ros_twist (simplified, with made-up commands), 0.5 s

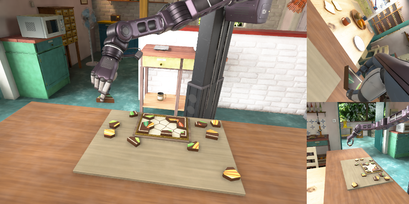R -28 -773 232, -19 -17 -97, 68 -74 0, 20, tips 12 17 104, 12 61 105, 5 38 53, -9 36 47, -18 35 42. Base. Camera 445 -1028 497, -62 62 -48, 69 72 4

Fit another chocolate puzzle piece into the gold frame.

twist: {linear: {x: -0.011, y: 0.044, z: -0.037}, angular: {x: 0.01, y: 0.00, z: -0.35}}
gripper: {position: 0.005}
thumb: {thumb_x: 0.000, thumb_y: 0.000, thumb_z: 0.000}
index: {index_x: 0.000, index_y: 0.000, index_z: 0.000}
middle: {middle_x: 0.000, middle_y: 0.000, middle_z: 0.000}
ring: {ring_x: 0.000, ring_y: 0.000, ring_z: 0.000}
little: {little_x: 0.000, little_y: 0.000, little_z: 0.000}
cmd_vel: {linear: {x: 0.000, y: 0.000}, angular: {z: 0.000}}
